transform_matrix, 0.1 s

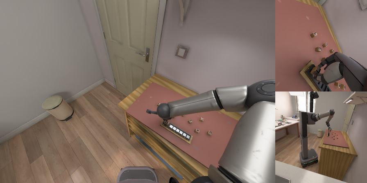R 401 -181 918, -23 -6 -97, 80 -58 -15, 9, tips 13 24 104, 13 54 106, 6 37 60, -8 34 53. Base. Head 0 48. Camera 130 -2 1489, 67 0 -74, 0 -100 0
matrix: 0.557 0.799 -0.226 0.401 0.810 -0.582 -0.064 -0.181 -0.182 -0.148 -0.972 0.918; gripper: 0.009; thumb: 0.013 0.024 0.104; index: 0.013 0.054 0.106; middle: 0.006 0.037 0.060; ring: -0.008 0.034 0.053
base: 0.000 0.000 0.000
head: 0.000 0.837

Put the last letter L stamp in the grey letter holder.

matrix: 0.557 0.799 -0.226 0.401 0.810 -0.582 -0.063 -0.181 -0.182 -0.148 -0.972 0.917; gripper: 0.006; thumb: 0.013 0.025 0.105; index: 0.013 0.052 0.105; middle: 0.006 0.037 0.061; ring: -0.008 0.034 0.054
